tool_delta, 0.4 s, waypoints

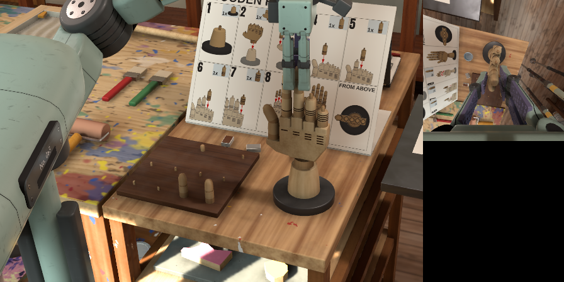R 115 546 1080, 0 100 0, -23 0 -97, 25. Base. Camera 799, -3 53 85, 100 6 0

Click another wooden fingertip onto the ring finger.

R482501469500499500509 B500500500
